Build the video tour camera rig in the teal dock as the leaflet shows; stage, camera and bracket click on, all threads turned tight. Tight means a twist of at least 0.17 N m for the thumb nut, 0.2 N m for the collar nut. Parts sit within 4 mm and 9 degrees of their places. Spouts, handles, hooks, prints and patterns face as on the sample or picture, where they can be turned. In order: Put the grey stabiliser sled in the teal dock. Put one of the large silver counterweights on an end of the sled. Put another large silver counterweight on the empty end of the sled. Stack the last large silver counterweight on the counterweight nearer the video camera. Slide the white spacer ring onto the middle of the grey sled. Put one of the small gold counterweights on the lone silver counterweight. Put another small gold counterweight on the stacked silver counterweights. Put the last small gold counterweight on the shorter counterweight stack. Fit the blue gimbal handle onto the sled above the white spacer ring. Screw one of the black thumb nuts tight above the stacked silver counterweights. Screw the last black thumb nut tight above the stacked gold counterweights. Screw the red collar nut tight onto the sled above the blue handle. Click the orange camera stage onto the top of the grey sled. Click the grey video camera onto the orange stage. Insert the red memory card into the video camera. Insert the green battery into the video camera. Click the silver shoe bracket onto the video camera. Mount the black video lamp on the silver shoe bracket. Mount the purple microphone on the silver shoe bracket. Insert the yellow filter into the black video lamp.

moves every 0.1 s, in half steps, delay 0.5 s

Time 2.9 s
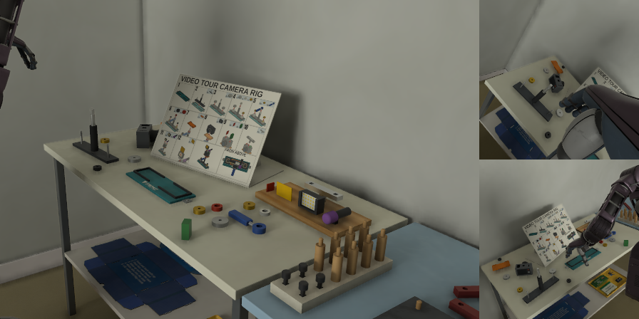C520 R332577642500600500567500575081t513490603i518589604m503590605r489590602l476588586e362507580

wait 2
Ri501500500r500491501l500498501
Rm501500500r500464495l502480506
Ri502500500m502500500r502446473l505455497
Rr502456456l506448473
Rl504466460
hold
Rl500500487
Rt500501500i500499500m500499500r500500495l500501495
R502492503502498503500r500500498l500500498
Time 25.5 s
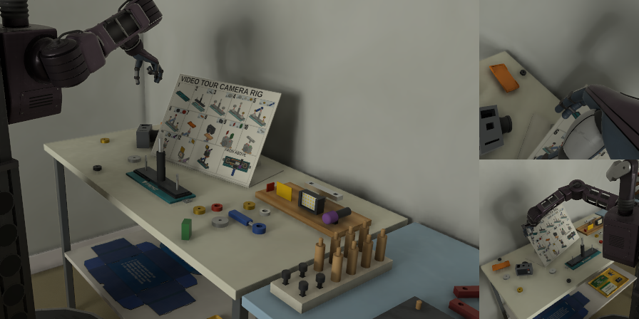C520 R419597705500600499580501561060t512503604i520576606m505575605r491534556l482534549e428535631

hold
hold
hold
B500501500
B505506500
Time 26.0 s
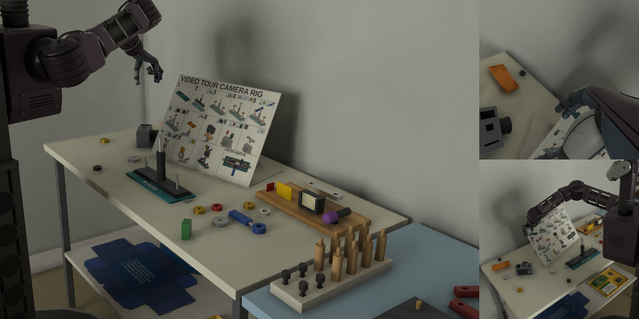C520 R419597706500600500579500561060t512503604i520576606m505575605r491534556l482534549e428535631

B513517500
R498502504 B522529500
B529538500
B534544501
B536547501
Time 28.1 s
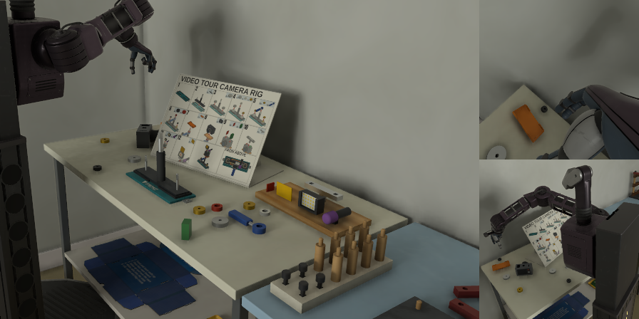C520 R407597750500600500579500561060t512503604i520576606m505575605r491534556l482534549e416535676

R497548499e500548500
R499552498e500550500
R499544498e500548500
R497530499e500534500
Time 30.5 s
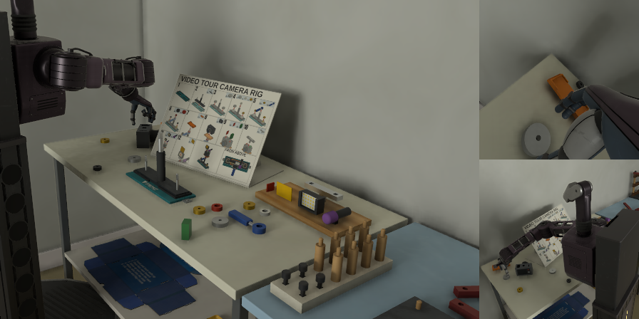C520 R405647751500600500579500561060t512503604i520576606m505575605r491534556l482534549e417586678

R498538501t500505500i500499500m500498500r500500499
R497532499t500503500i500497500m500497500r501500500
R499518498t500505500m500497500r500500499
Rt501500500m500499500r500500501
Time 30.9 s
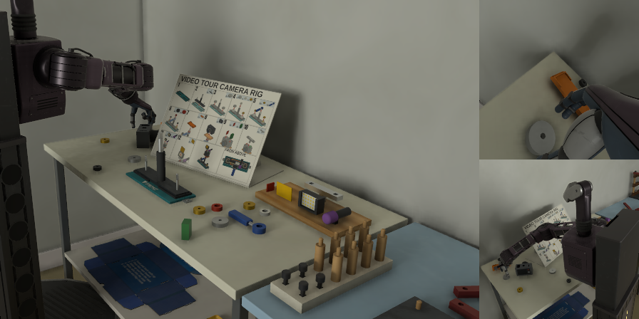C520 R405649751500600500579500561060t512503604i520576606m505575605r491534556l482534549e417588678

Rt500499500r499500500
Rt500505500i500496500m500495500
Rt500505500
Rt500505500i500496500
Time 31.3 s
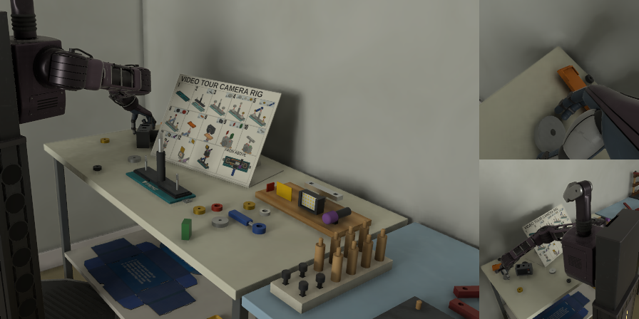C520 R405656752500600500579500561054t513507604i520573606m505573605r492534555l482533550e415592678

Rt500504500i500496500m500495500
Rt500504500i500495500
Rt500504500i500495500m500496500
Rt500499500i500498500m500501500
Rt500505499i500498499m500498499
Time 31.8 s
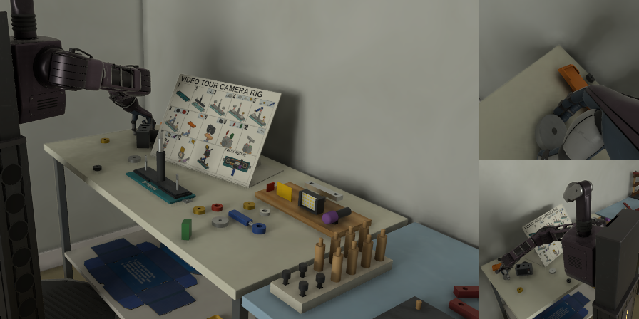C520 R405657751500600500579500561046t513511604i520570606m505568605r491534555l482533550e415592678

R497500499t501512498i500496499m500496499r500500498l500500498
Rt501517497i499493499m500493498
Rt501515498m500493499r500500497l501500498
Rt501515498i499492499m500492499l501500498
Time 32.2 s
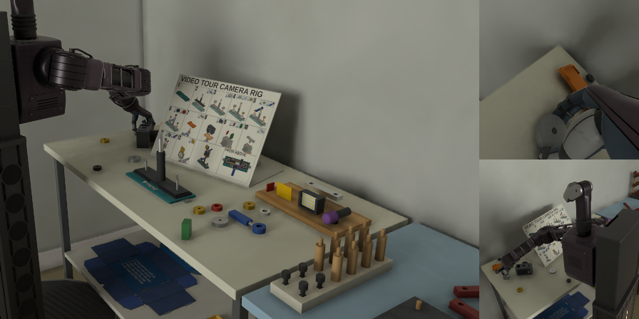C520 R405657752500600500579500561041t513512605i520565606m505565605r491534555l482533550e415592678

Rr500500498
Rr500500498l500500498
Rr500500498l500500498
hold
R499490498r500500498l500501498
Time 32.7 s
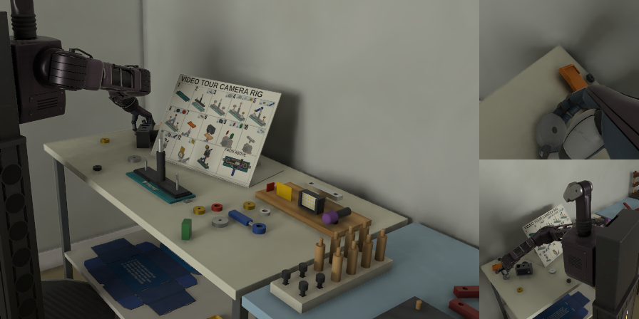C520 R405657752500600500579500561038t513515604i520565605m505564605r491534553l482533548e414592678

R499476498
R500452496500498500500
R500426488500496500500t500515497r500501498l500501499
R505408474502490499500e549426489
R510406454502482499500e564400475
R514418431499476498500
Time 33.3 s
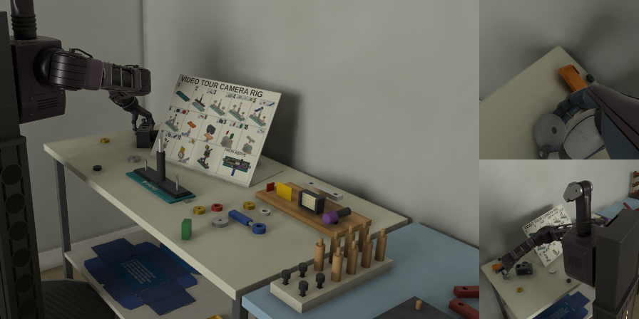C520 R405656751500600500579500561038t513515605i520565605m505564605r492533550l482533545e415592678

R517436413498470501500
R521456403498466501500e568402434
R523470398498464501500t501515497m500492498r500501499l500501499
R522476393497464499500
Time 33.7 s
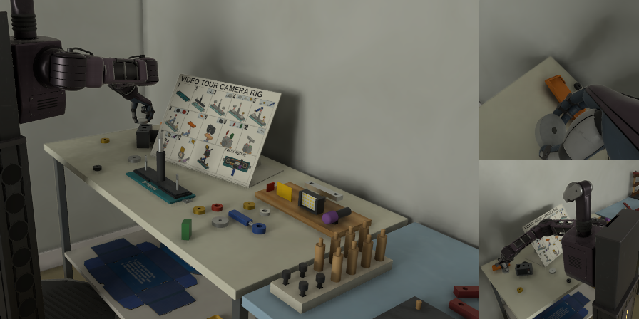C520 R406642748500600501576499564038t513515605i520565605m505564605r492534548l482535544e421584676

R521484394498464501500
R520494409498468501500e559498408
R513506429498476501500e545512427
R506510459498484501500e524512458
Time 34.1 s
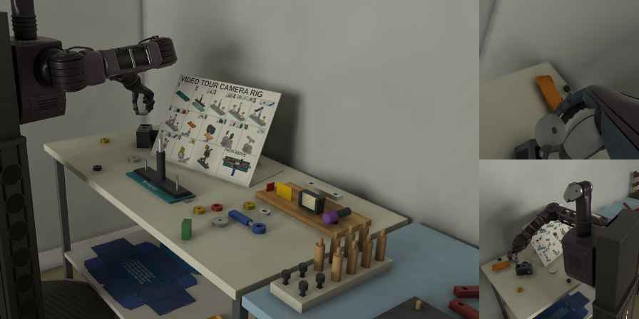C520 R410630732501600501561499579038t513515605i520565605m505564605r492534548l482535543e436566666

hold
R498502497
hold
hold
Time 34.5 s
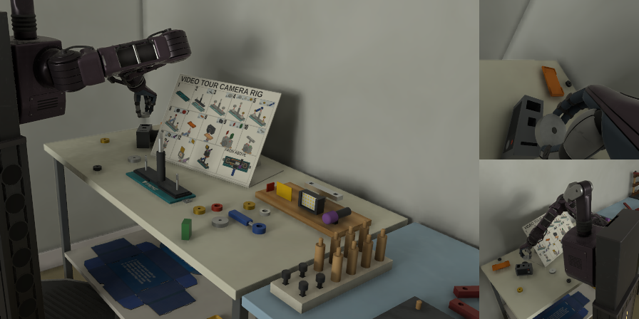C520 R414628712500600501542499591038t513515605i520565605m505564605r492535547l481536542e448559648

B499499499
B493495493
B482488481
B470480468
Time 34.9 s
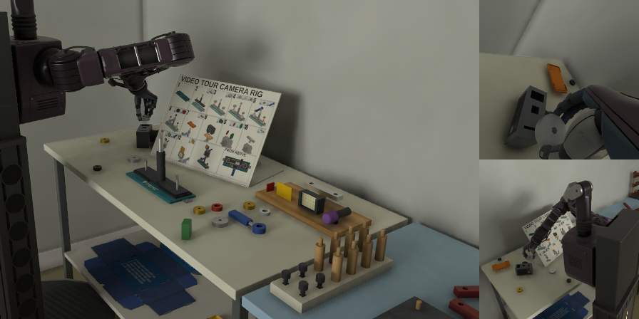C520 R414629709500600500538500593038t513515605i520565605m505564605r492535547l481536542e451560642

B459474458
B453471453
B451469450
B454471452
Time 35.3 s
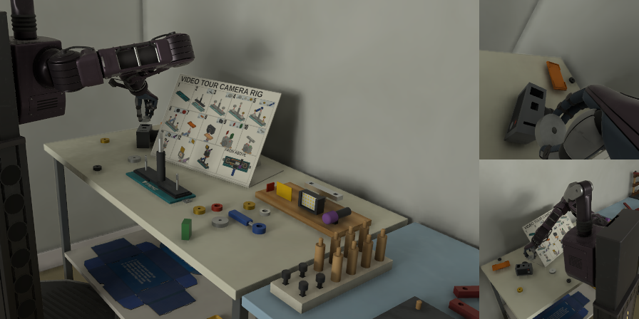C520 R416630706500600500539500592038t513515605i520565605m505564605r492535547l481536542e451560640

B460475458
B470481469
B481488480
hold
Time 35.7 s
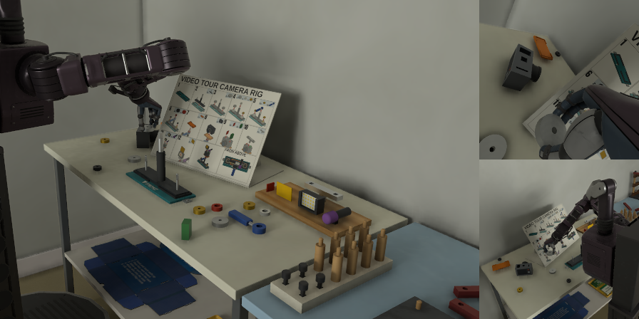C520 R423629673500600500551500586038t513515605i520565605m505564605r492535547l481536542e450560607

hold
hold
hold
hold
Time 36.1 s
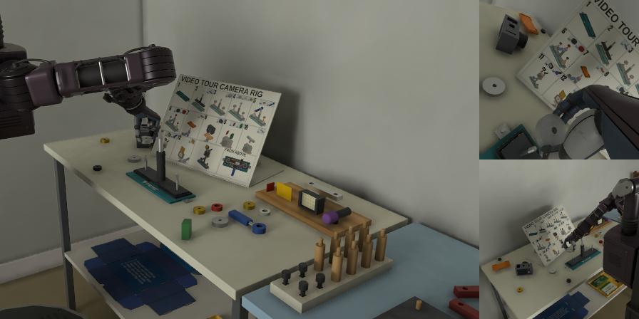C520 R426629644500600501560500580038t513515605i520565605m505564605r492535547l481536542e445560573

hold
hold
hold
R496514500
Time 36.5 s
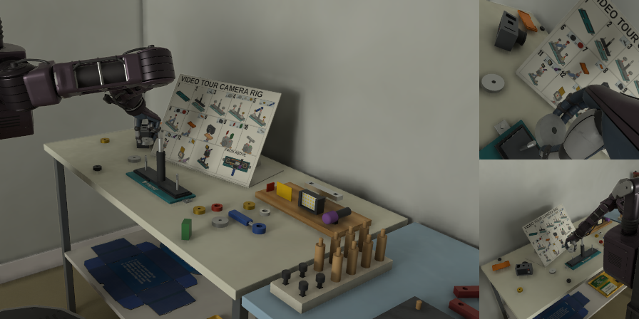C520 R427630644500600500561500580038t513515605i520565605m505564605r492535547l481536542e444560570

R494528501
R494538501
R494536501
R496524500
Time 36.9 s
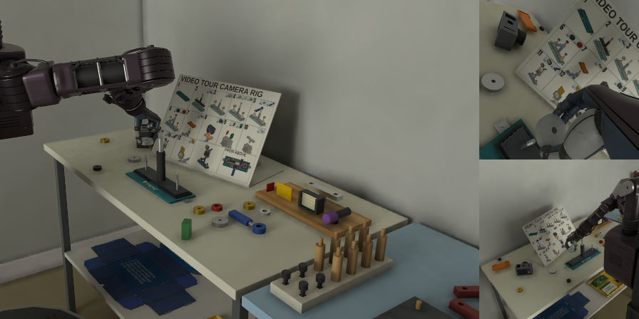C520 R427629643500600500561500579038t513515605i520565605m505564605r492535547l481536542e444560570

hold
hold
hold
R497504499497500495500
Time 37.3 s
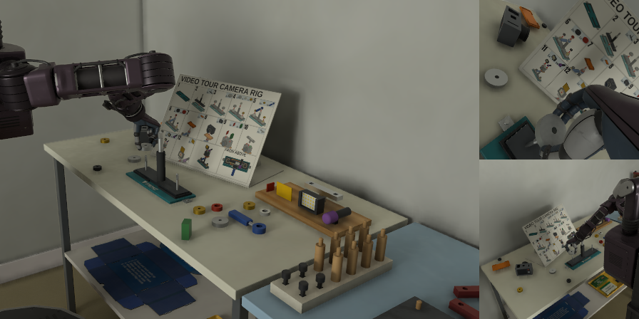C520 R426635644500600500561500580038t513515605i520565605m505564605r492535547l481536542e445564571

R498512497496500493500
R498516497496500493500
R499518498
R497528499
R497538499
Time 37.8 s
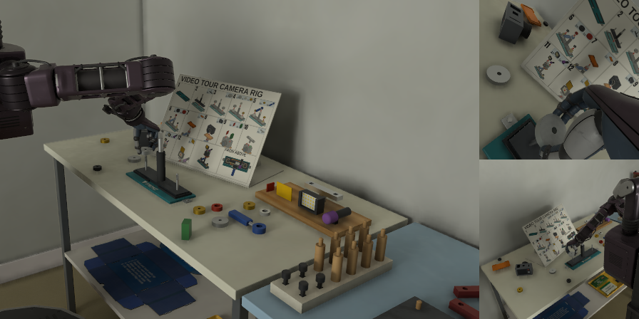C520 R426637644500600500561500579038t513515605i520565605m505564605r492535547l481536542e445566572

R497544499
R498544501500500500500
R498536501
R497524499
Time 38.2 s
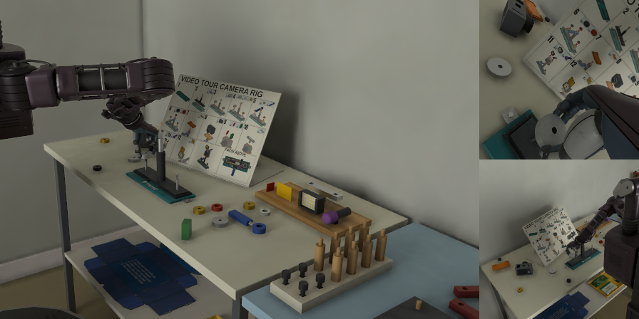C520 R426641643503600498561500579038t513515605i520565605m505564605r492535547l481536542e444568573

R497510499
hold
hold
hold
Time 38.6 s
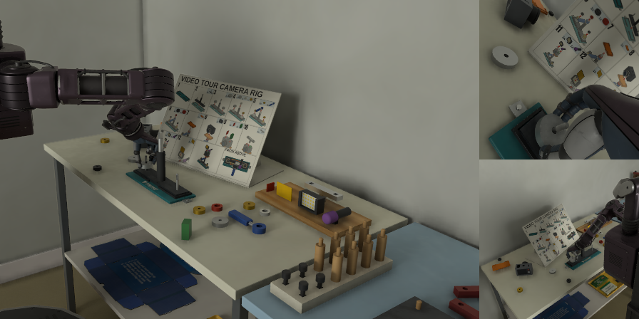C520 R426650643503600498561500579038t513515605i520565605m505564605r492535547l481536542e444574575

hold
R498500501t501511498i500494499m500493498r500501500
Rt500504500i500498500m500498500
Rt500499500i500501500m500501500r500499500
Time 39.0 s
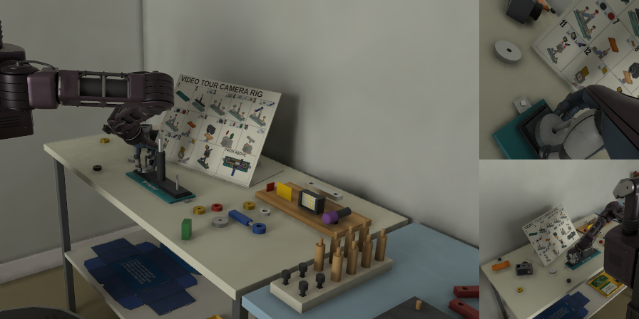C520 R426652643503600498561500579038t513515605i520565605m505564605r492535547l481536542e444576575

Rt500497500i500504500m500504500r500499500
Rt500496500i500506500m500505500
Rt500491500i500508500m500508500r500499503l500499503
Rt500494500i500504500m500506500l501498504
Rr500499506l501497504
R498496501l500499503
R498484501l500500503
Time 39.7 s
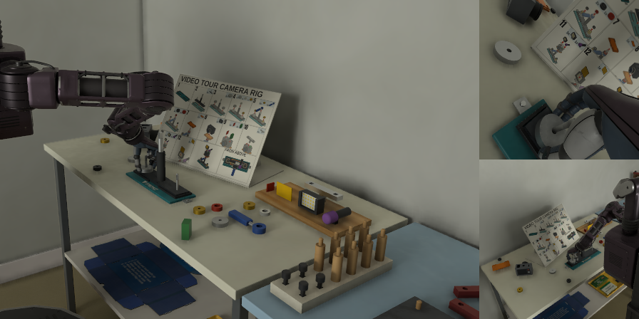C520 R426652643503600498561500579041t513512605i520567605m505566606r492535547l481536542e444576575

R498468501r500500502
R497444499r500500502
R497422499e501438490
R497402499l500500501
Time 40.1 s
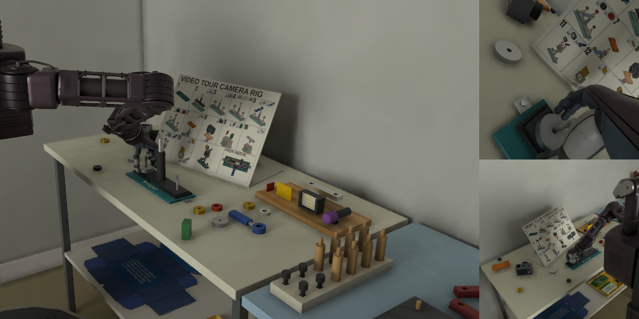C520 R426652643503600498561500579055t513506605i520573605m505573605r492534550l482534546e444576575

R501392497500502500500l501499501
R510392485498508501500
R522402470498514501500i500501500
R539426449500524500500
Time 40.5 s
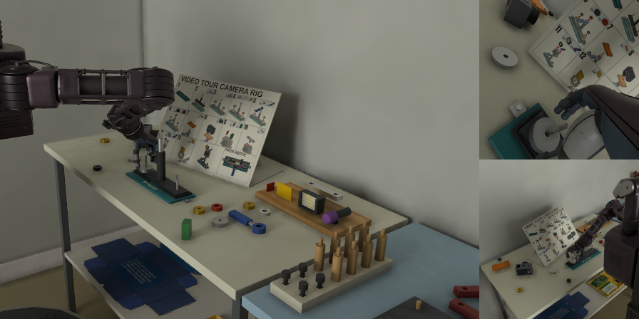C520 R426646643503600498561500579055t513506605i520573605m505573605r492533554l482533549e444572574

R552458431500534500500
R559490423500538500500e502496422
R561514419500540500500t500499500e501510425
R559528420500538500500e501522427
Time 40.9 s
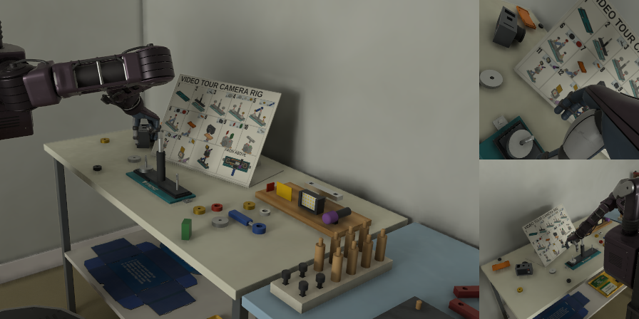C520 R427626642503600498562500578055t513506605i520573605m505573605r492533555l482533550e444558570

R561534419500540500500i500501500m500501500e499530428
R561538419500540500500e496532428
R561538419500540500500t500499500e492530432
R561536419500538500500
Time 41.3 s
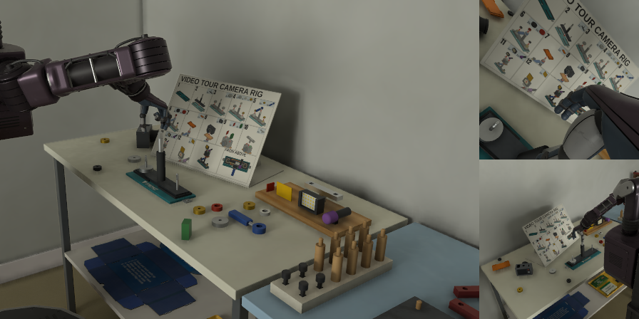C520 R436617629502600498577500564055t513506605i520573605m505573605r492533555l482533550e444552555

R561536419500538500500m500501500
R561536419500538500500
R559536420499538498500i500501500
R561536419499540498500
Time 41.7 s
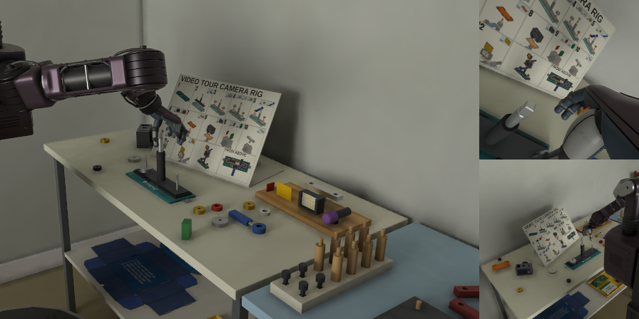C520 R448623613501600498591500541057t513505605i520574605m505574605r492533555l482533550e443558541

R562536421500540500500t500499500
R561538419502540499500e485516467
R559538420501538497500m500501500e489512478
R559540423499538498500
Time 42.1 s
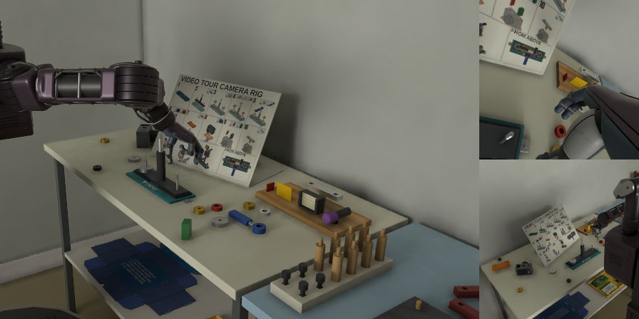C520 R461630597500600499599501516058t513504605i520574605m505575605r492533555l482533550e440564529

R558544426500536500500
R546542440500528500500
R529534459499520498500
R514520480
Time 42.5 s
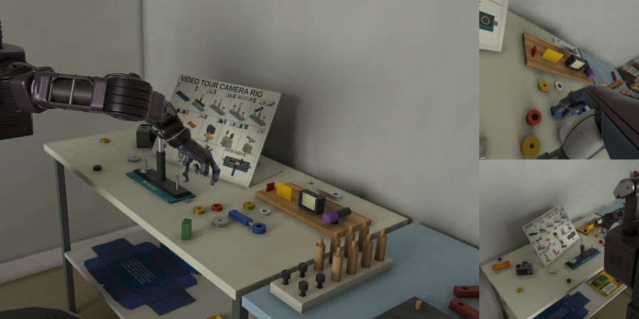C520 R473638580499600499599501489059t513504605i520575605m505575605r492533555l482533550e437568521

R503508493
hold
hold
hold
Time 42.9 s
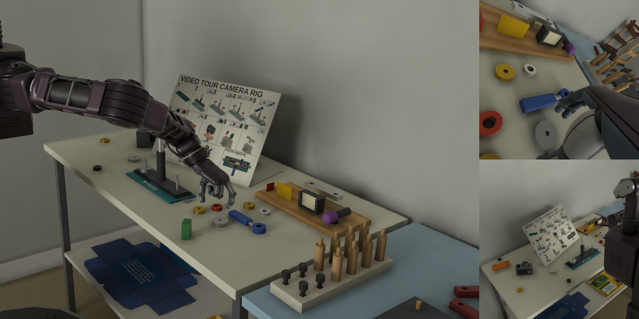C520 R484646566499600500594501466059t513503605i520575605m505576605r492533555l482533550e436571519

hold
R499498503
R499498505
hold
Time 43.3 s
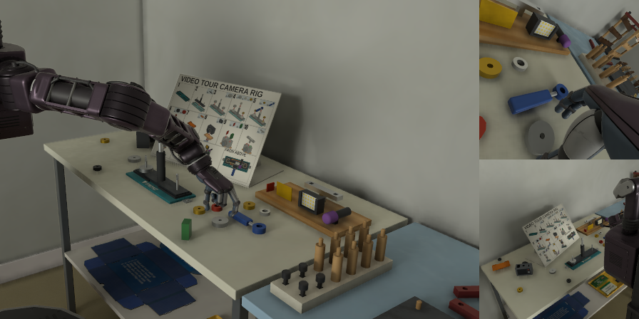C520 R486649563500600499592500462059t513503605i520575605m505576605r492533555l482533550e436572520

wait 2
R499516498502500499500
R501534497t500503500i500497500m500496500e500520504
R499540498t500504500m500498500
R500532500t500503500m500497500
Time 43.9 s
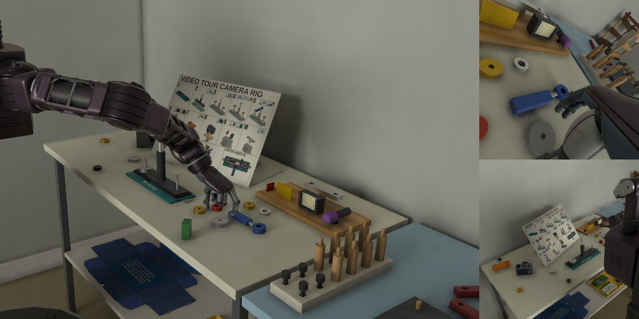C520 R486649564500600499592500462059t513503605i520575605m505576605r492533555l482533550e437572520

R498516501t500504500i500497500m500498500
R497506499t500499500i500499500m501500500
Rt499500500m500499500
Rt500504500i500495500m500495500
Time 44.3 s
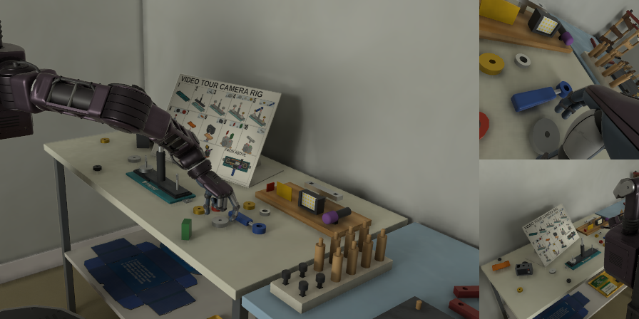C520 R486653563500600500592500462057t513505605i520574605m505574605r492533555l482533550e437573520

Rt500504500
Ri500495500m500495500
Rt500504500i500495500m500495500
Rt500504500i500495500m500495500
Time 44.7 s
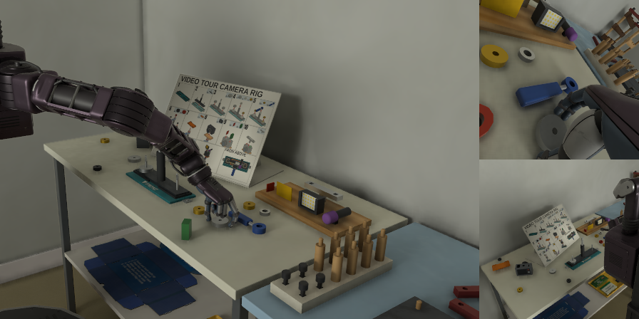C520 R486657563500600500592500462052t513507605i520571605m505572605r492533555l482533550e437575522

Rt500504500i500495500m500495500
Rt500499500i499500500m500495500
Rt500504499i499498499m500498499
Rt501511498i499495499m500497498r500501498l500500499
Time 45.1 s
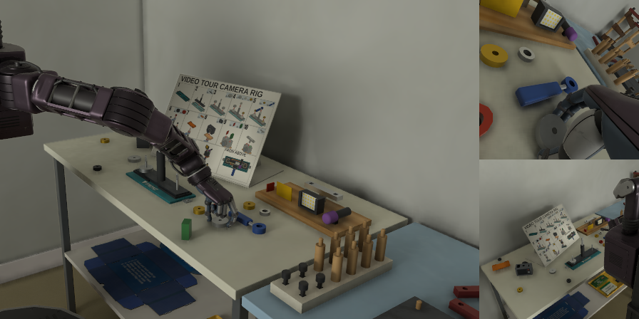C520 R486657563500600500592500462044t513511605i520566605m505567605r492533555l482533550e437575522

Rt501516498i500494499m500496498r500500497l500500498
Rt500512499m500496499
Ri500494499m500495499r500500498l501500498
Ri499493499m500494499r500500498l501500498
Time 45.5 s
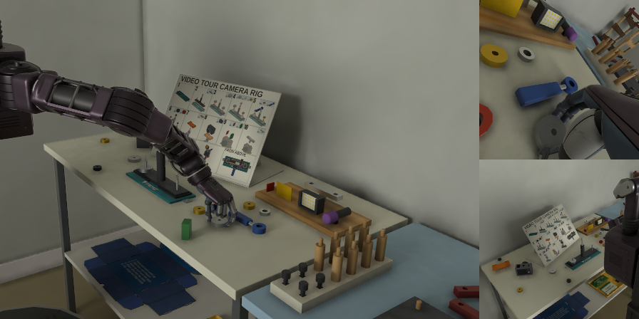C520 R486657563500600500592500462040t513511605i520564606m505563606r492533555l482533550e437575522

Rt501512498r500500498
Rr500500498l500500498
Rr500500498l500500498
R498490501t501513498r500500498
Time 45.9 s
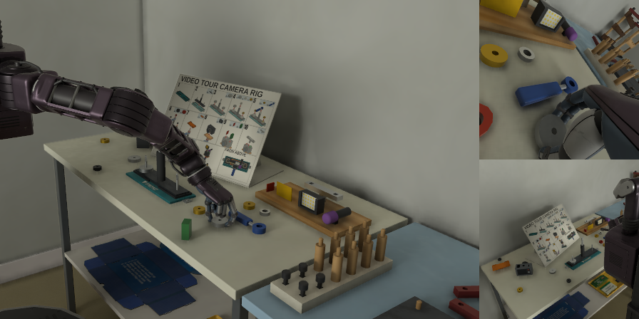C520 R486657563500600500592500462038t513513605i520564605m505563605r492533552l482533548e437575522

R498476501r500501498l500501498
R491460512502494499500t501514498i499493499m500494498
R476452531500484500500i499492499
R463452550500474500500t502515498m500493498r499501499l500501499
R451460562500468500500t502516497
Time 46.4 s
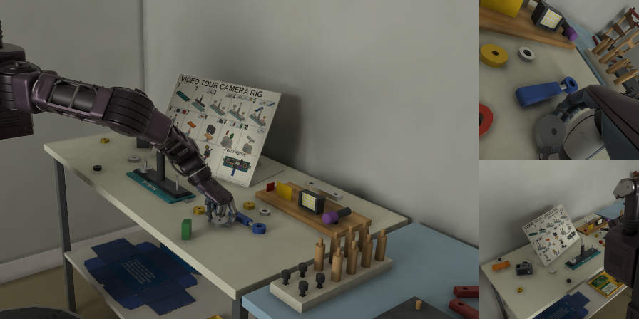C520 R486657563500600500592500462038t512513605i520563605m505563605r492533550l483533545e437575522

R446468570500466500500
R445472572500464500500r500501499l500501500
R445472572501464502500
R445472572501462502500e510486524
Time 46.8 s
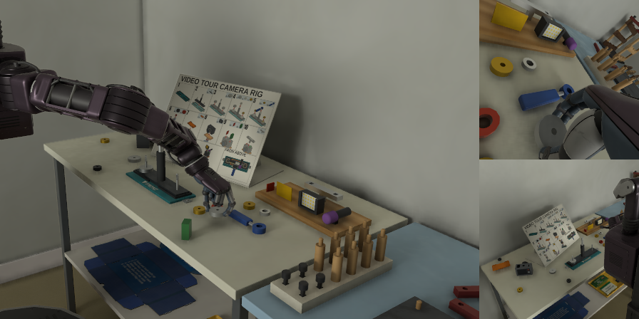C520 R484649567500600500595500468038t512513605i520563605m505563605r492534548l482534544e436574519

R444474571500462500500e513480529
R444474571500462500500e513484529
R444476571500464500500e513488534
R445480572501464502500
